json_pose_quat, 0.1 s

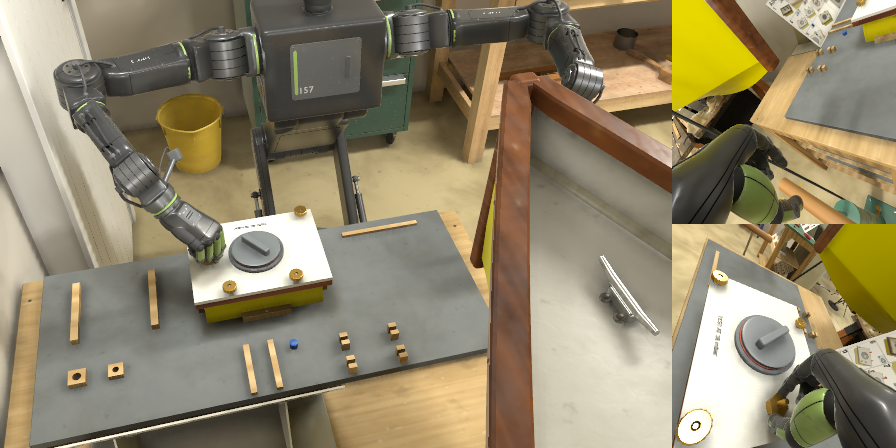R 453 -329 133, 0 0 -100, 53 85 0, 10, tips 15 29 124, 16 63 125, 7 44 69, -10 41 61, -21 40 56. L 476 377 192, 1 0 -100, -80 60 -1, 22, tips 15 -21 124, 15 -73 125, 7 -43 74, -10 -40 66, -21 -39 60. Base. Camera 1373 -308 1095, -69 18 -70, 25 97 1
{"right": {"position": [0.453, -0.329, 0.133], "rotation": [0.000, 0.275, 0.962, -0.001], "gripper": 0.010, "thumb": [0.015, 0.029, 0.124], "index": [0.016, 0.063, 0.125], "middle": [0.007, 0.044, 0.069], "ring": [-0.010, 0.041, 0.061], "little": [-0.021, 0.040, 0.056]}, "left": {"position": [0.476, 0.377, 0.192], "rotation": [0.002, -0.450, 0.893, -0.004], "gripper": 0.022, "thumb": [0.015, -0.021, 0.124], "index": [0.015, -0.073, 0.125], "middle": [0.007, -0.043, 0.074], "ring": [-0.010, -0.040, 0.066], "little": [-0.021, -0.039, 0.060]}, "base": [0.000, 0.000, 0.000]}

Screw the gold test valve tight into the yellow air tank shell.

{"right": {"position": [0.453, -0.330, 0.132], "rotation": [0.000, 0.415, 0.910, -0.002], "gripper": 0.000, "thumb": [0.017, 0.049, 0.118], "index": [0.019, 0.042, 0.118], "middle": [0.007, 0.044, 0.066], "ring": [-0.010, 0.041, 0.058], "little": [-0.021, 0.040, 0.054]}, "left": {"thumb": [0.015, -0.020, 0.124], "ring": [-0.010, -0.041, 0.065]}}
